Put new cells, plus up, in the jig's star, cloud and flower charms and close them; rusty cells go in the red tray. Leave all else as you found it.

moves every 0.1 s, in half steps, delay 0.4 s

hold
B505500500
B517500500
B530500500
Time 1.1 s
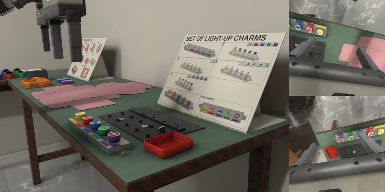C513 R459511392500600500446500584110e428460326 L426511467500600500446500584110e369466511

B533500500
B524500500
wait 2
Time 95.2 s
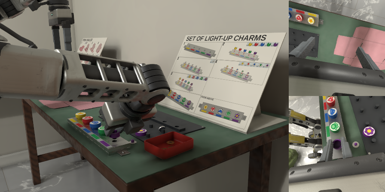C513 R478558408458564564584500555022e448507326 L430511485500600500446500584110e371467525

hold
R500504500
R500510500
R500514500e506494504
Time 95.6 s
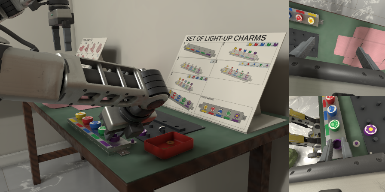C513 R478560408458564564584500555022e449507326 L430511485500600500446500584110e371467525

R500522500e504496504
R500526500
R500532500
hold
hold
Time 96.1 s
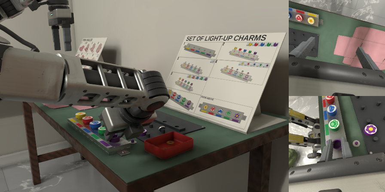C513 R478560408458563565584500555022e449506327 L429510484500600500446500584110e371467525

hold
R500518498
R500508498
R500502500
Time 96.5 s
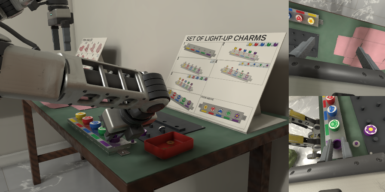C513 R478561408457563565583500555022e449506327 L429511484500600500446500584110e371467525

R500500500496502500513
hold
hold
hold
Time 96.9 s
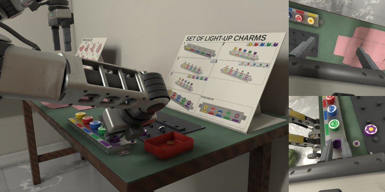C513 R478561408457563565584500555022e449506327 L429511485500600500445500584110e371468525

R500496500
R500476500498500498500
R506458504492500494500
R529458525465500481500
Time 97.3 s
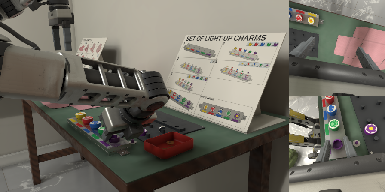C513 R478561408458564564584501554035e449506327 L430511485500600500446500584110e371467525

R560468548435500464493
R588494565420502451500
R601518572416504447500e582468661
R598528568424504451500e564464672
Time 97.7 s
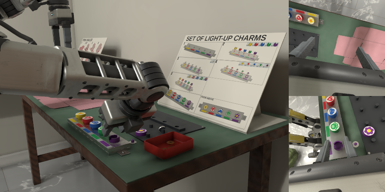C513 R479555409460569560584501554035e450504328 L429511484500600500446500584110e371467525

R582524557435504458500e538478659
R561518538453502466500e518488623
R539512525469500477500e505494582
R520506511484500487500
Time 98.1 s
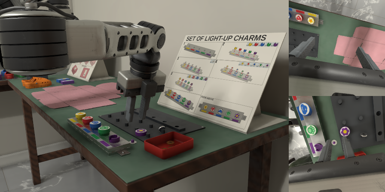C513 R497555423490599511585502552028e466498359 L430510484500600500446500584110e371467525

R506504504494500496500
hold
hold
R500512500490508496500
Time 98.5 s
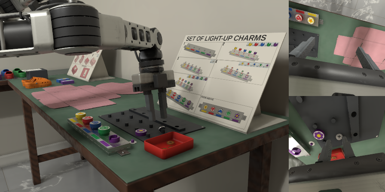C513 R509558430511597480586500550028e469497378 L430510485500600500446500584110e371467525

R500524498480516491500
R500532500480514491500
R500532500486510492500
R500524500
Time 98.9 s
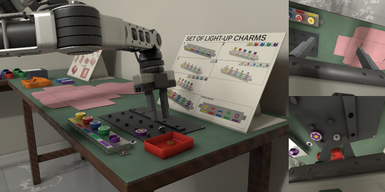C513 R509558430512597479587500550028e469497380 L430511485500600500446500584110e371467525

R500514500498502498500
hold
R500502500
R500502500500500500489
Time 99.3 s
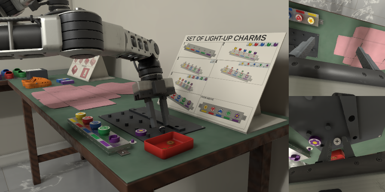C513 R509565430516593465591500541028e468500386 L430511485500600500446500584110e371467525

hold
hold
hold
R502502500500500500497
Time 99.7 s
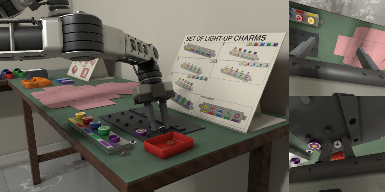C513 R509566430516592465591500541028e468500387 L429511485500600500446500584110e371467525

hold
hold
hold
R500496500
R500488500
